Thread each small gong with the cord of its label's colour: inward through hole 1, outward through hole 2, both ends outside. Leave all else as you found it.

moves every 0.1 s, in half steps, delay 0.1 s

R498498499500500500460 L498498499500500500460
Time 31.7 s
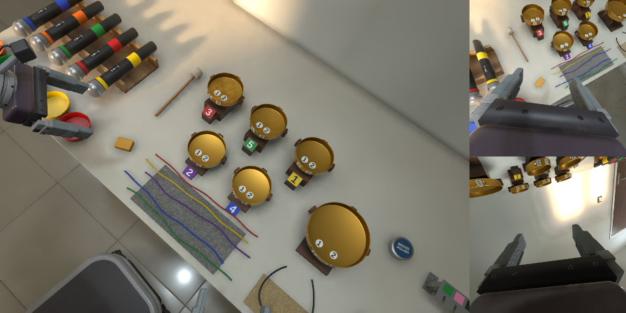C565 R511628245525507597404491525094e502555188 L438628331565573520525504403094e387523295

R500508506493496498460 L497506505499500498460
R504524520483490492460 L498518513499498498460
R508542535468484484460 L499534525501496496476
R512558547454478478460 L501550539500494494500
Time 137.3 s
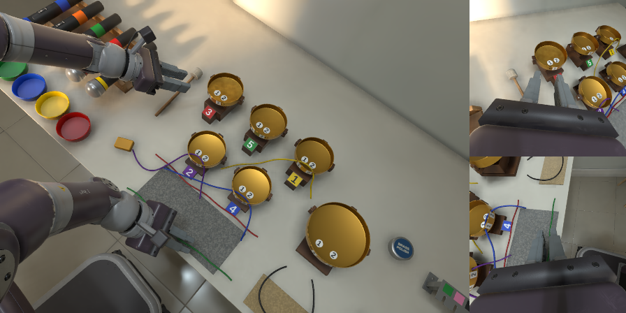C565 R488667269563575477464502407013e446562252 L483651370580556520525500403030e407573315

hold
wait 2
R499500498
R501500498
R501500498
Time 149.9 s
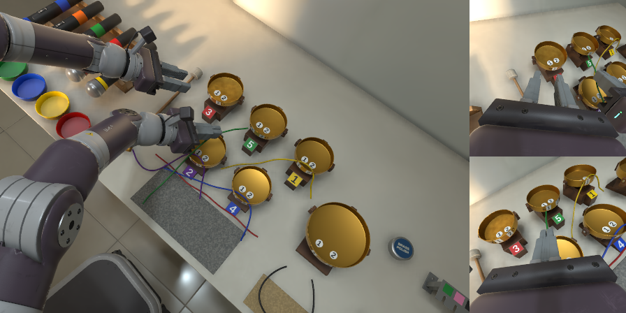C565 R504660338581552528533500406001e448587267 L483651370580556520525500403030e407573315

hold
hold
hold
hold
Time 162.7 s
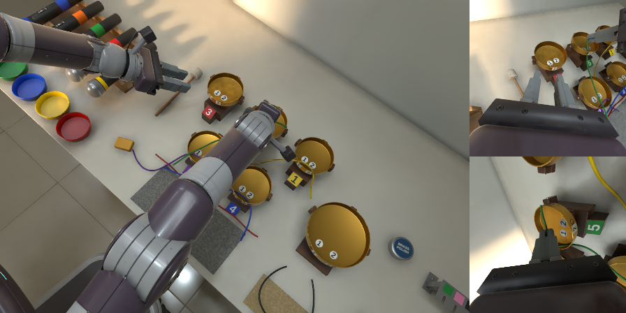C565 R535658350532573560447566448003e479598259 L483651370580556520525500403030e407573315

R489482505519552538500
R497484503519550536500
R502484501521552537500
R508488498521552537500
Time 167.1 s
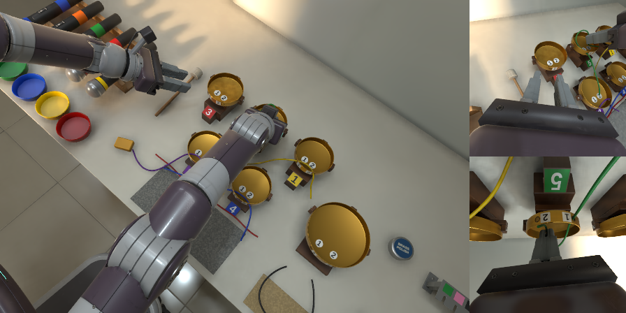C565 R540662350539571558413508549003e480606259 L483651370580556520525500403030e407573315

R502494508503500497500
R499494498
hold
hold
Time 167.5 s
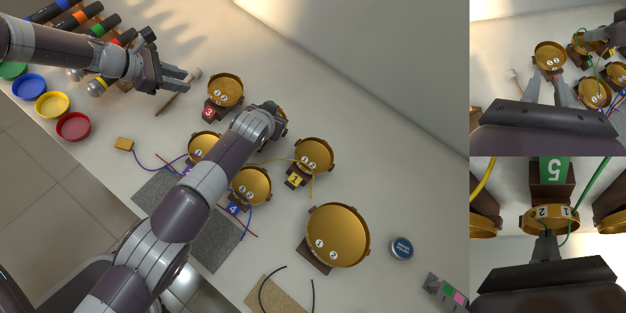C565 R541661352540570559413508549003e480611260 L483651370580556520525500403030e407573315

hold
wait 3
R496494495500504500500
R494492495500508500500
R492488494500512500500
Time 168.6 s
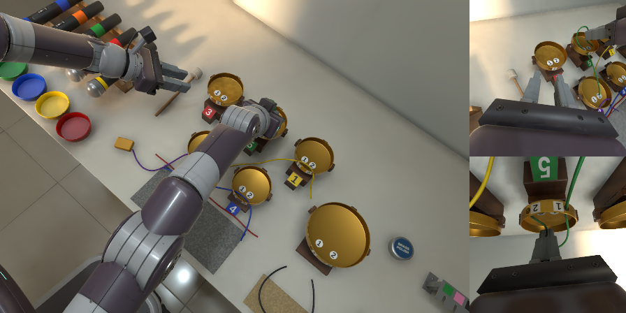C565 R539659352546570554419508558003e477607261 L483651370580556520525500403030e407573315

R498498494
R498496494502500499500
hold
hold
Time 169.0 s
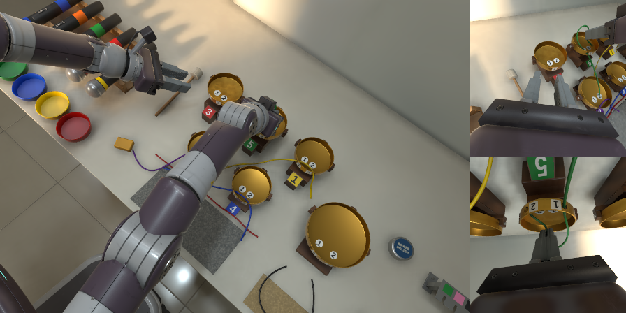C565 R539658352548570553421508560003e477608261 L483651370580556520525500403030e407573315

hold
R494498493
R489496491
R484490488
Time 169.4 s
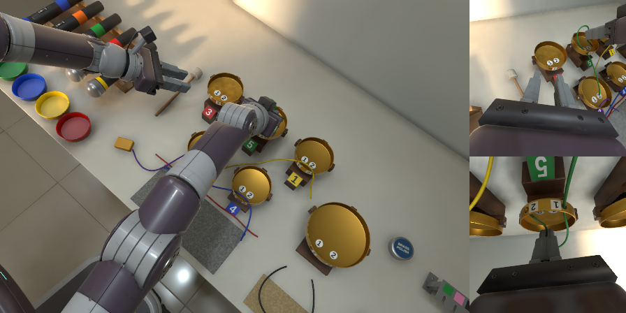C565 R539658352548570553421508560003e477606261 L483651370580556520525500403030e407573315

R481488485
R483490486
R486492489
hold
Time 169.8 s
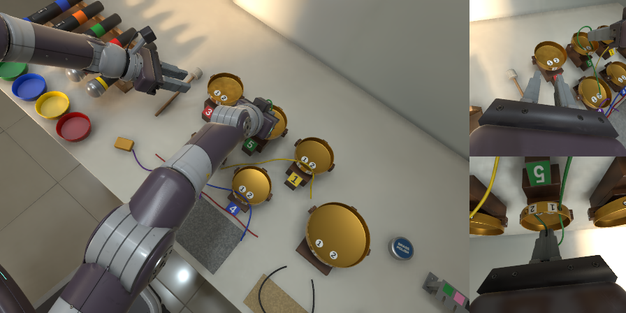C565 R536656350548570553421508560003e475596261 L483651370580556520525500403030e407573315

hold
hold
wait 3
R501498496
hold
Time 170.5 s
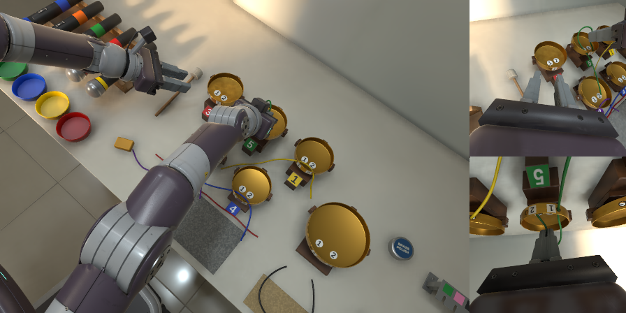C565 R535656349548570553421508560003e475594261 L483651370580556520525500403030e407573315

hold
hold
R498492501
R499488504
R500482508
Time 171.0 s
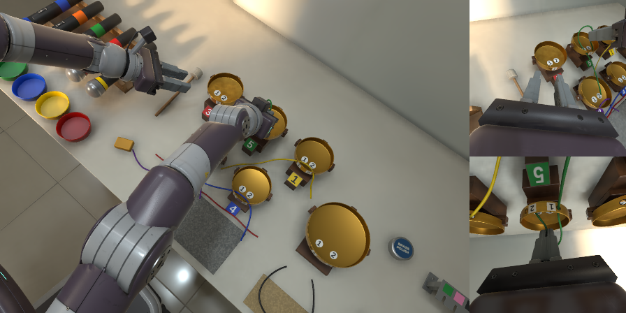C565 R536655350548570553421508560003e475595261 L483651370580556520525500403030e407573315

R500478508
R502480499
R502486487
R503492474
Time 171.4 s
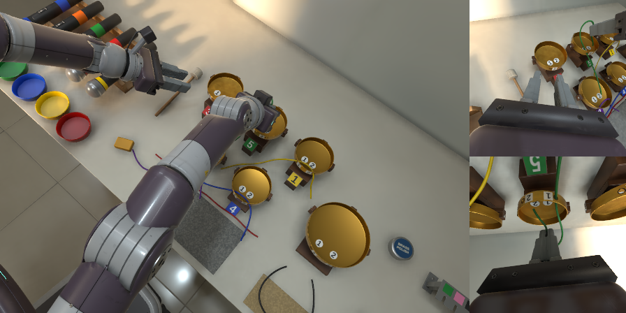C565 R536652351548570553421508560003e475595261 L483651370580556520525500403030e407573315

R501498466
R500506471
R501512481
R501520489
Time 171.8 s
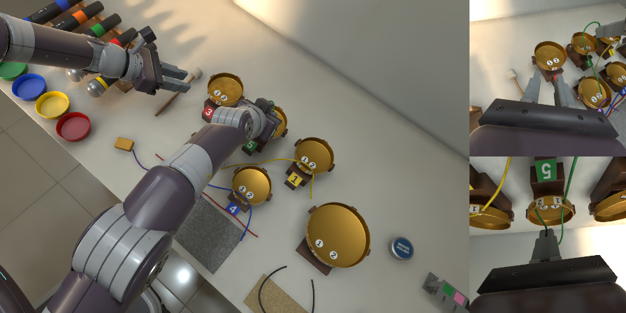C565 R536653346548570553421508560003e475588259 L483651370580556520525500403030e407573315

R501522496
R499526496
R499526496
R498522494
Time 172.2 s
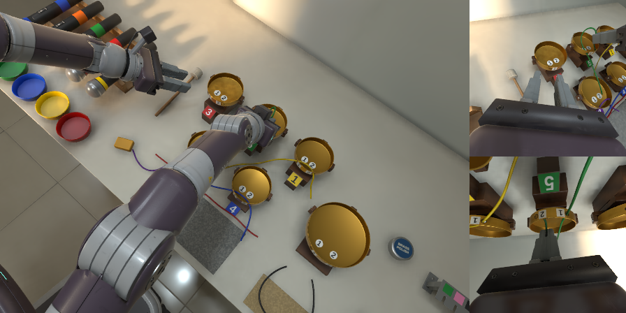C565 R537658345548570553421508560003e476591259 L483651370580556520525500403030e407573315

R498518492
R500512492
R500506494
hold
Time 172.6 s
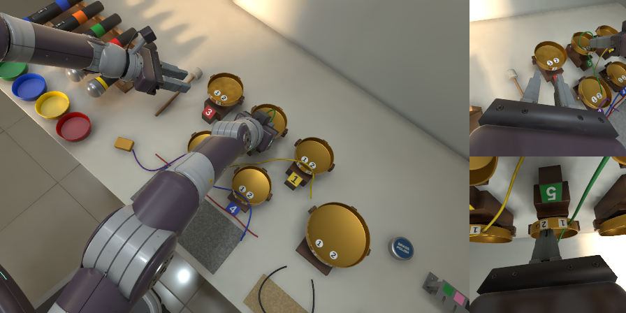C565 R537662344548570553421508560003e476593259 L483651370580556520525500403030e407573315

hold
R498498501
R497498505
R497496511
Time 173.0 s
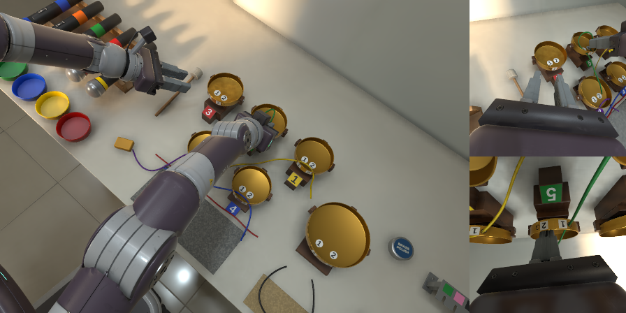C565 R537662345548570553421508560003e476593259 L483651370580556520525500403030e407573315

R496494516
R495494520
R496492522
R495492520
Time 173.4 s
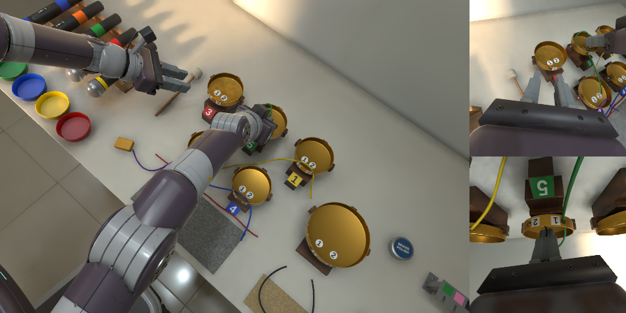C565 R536662349548570553421508560003e476598261 L483651370580556520525500403030e407573315

R496492516
R498492507
R498492501
hold
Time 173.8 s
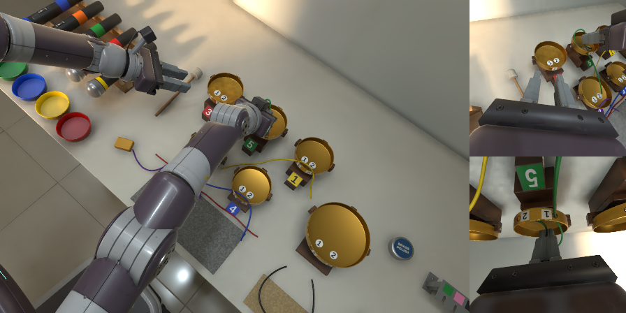C565 R536660353548570553421508560003e475606262 L483651370580556520525500403030e407573315

R499496496
hold
hold
R499496496
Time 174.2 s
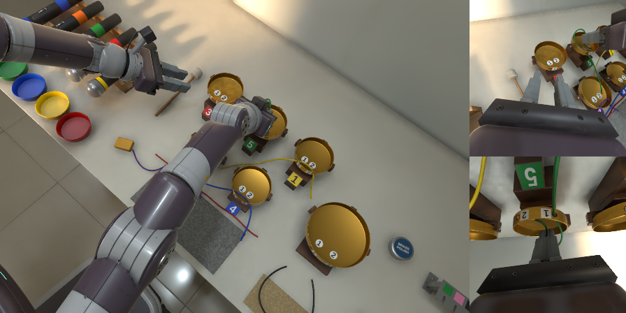C565 R536660353548570553421508560003e475607262 L483651370580556520525500403030e407573315

R498492494
R498488492
R495486491
R495490491
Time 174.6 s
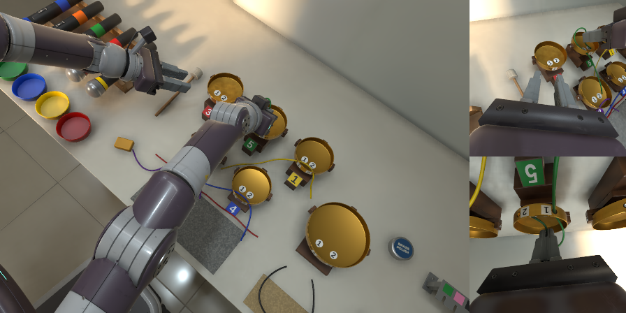C565 R536659353548570553421508560003e475605262 L483651370580556520525500403030e407573315

R496490493
R498494494
hold
hold
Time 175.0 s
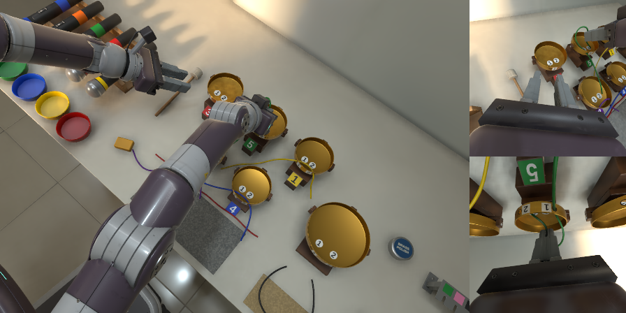C565 R536658352548570553421508560003e475602262 L483651370580556520525500403030e407573315

hold
R498496494
R496492493
R495488489
R494484487
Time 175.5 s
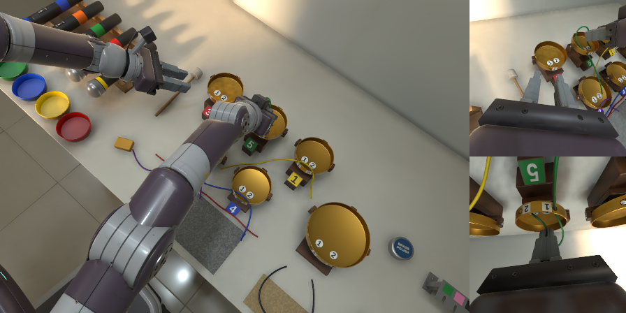C565 R535657352548570553421508560003e475600262 L483651370580556520525500403030e407573315

R497486488
R497492490
R498494494
hold
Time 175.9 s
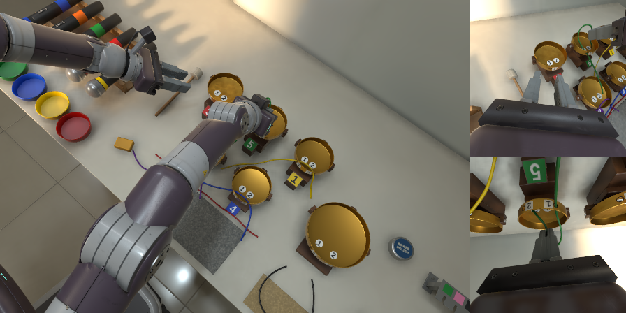C565 R535655350548570553421508560003e475595261 L483651370580556520525500403030e407573315

hold
R494498495496504495500
R492496494492508488500
R490494493485514477500
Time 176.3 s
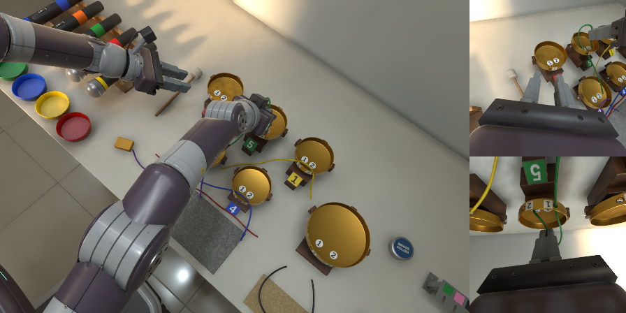C565 R534655350552570550423513562003e473595262 L483651370580556520525500403030e407573315

R488492493481518470500
R490490495484518473500
R494492495489512482500
R496496495495506491500
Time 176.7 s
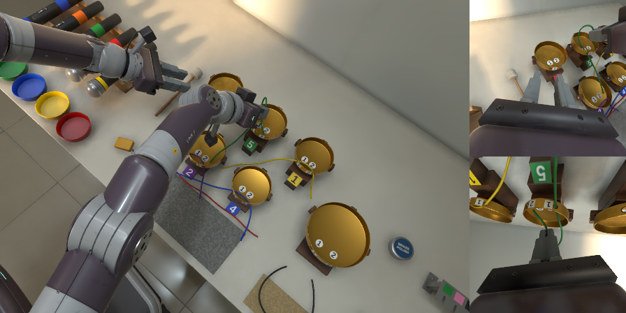C565 R532653350567565536433532567003e467601265 L483651370580556520525500403030e407573315

R498496494499502496500
hold
hold
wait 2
R498500494
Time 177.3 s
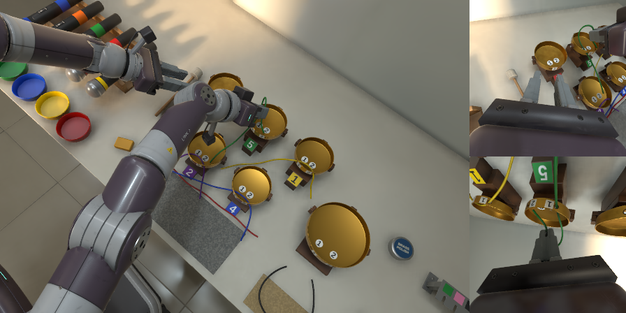C565 R532653350569564534435535567003e466604266 L483651370580556520525500403030e407573315

hold
R498498494
hold
hold
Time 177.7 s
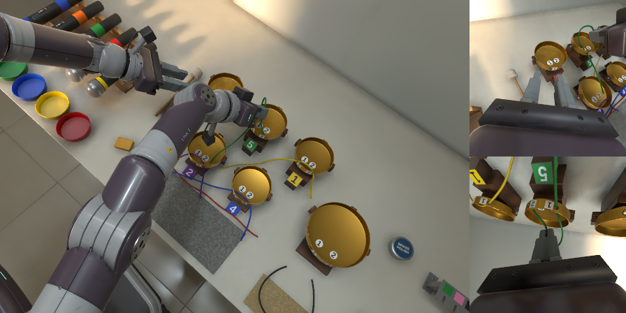C565 R532653349569564534435535567003e466604266 L483651370580556520525500403030e407573315

R500498494
R502498493
R504500493
R506502492
R504502493
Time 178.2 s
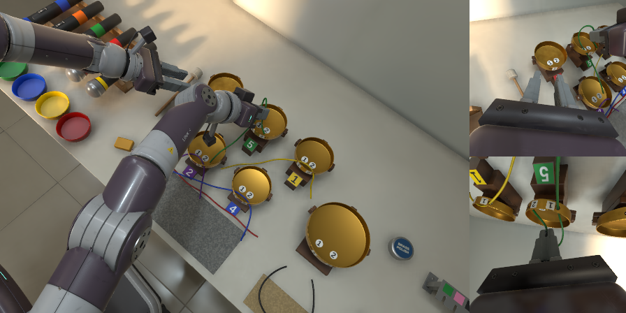C565 R533654349569564534435535567003e466603266 L483651370580556520525500403030e407573315

R502502491
R504502491
R503504489
R501506489
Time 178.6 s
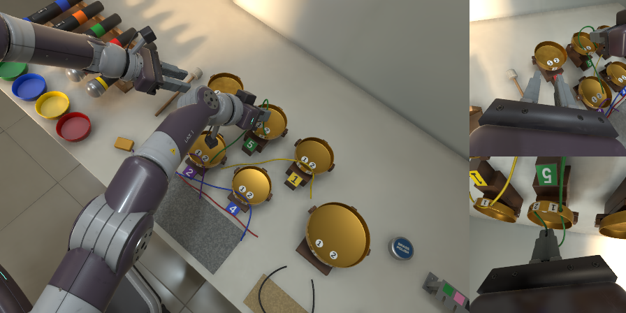C565 R534655348569564534435535567003e467602266 L483651370580556520525500403030e407573315

R502502491
R502500491
R500500494
hold
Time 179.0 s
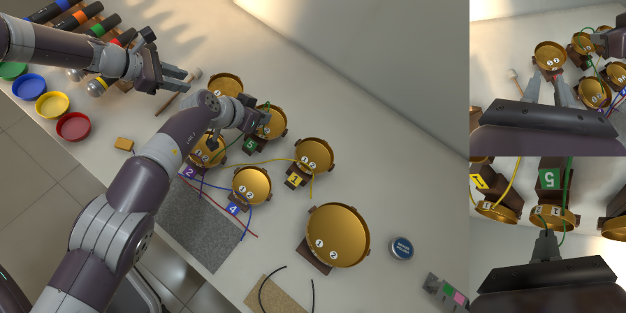C565 R535656347569564534435535567003e468601265 L483651370580556520525500403030e407573315

hold
hold
R501500496
R501502496
